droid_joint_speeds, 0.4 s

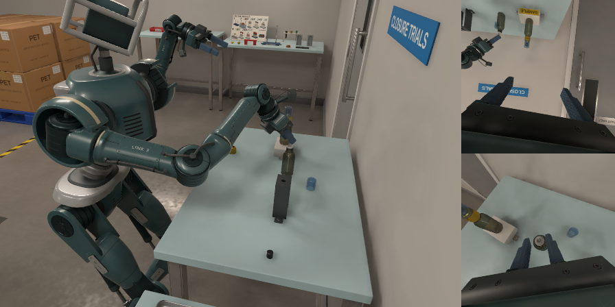R joints 76 -5 -61 74 -133 79 28, 559 159 995, 48 40 -78, 65 -76 0, 30. L joints 127 121 -55 136 -72 83 11, 250 420 1214, 93 -3 -36, 7 99 10, 96. Torso joints 335. Base. Camera 607 -837 1456, -21 86 -47, 97 25 2

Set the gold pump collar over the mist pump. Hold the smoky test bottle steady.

[-0.08, 0.25, 0.06, 0.51, -0.02, 0.00, 0.09, 0.36, -0.42, -0.34, -0.07, -0.08, -0.14, 0.23, 0.19, 0.53, 0.000, 0.000, 0.000, 0.000]
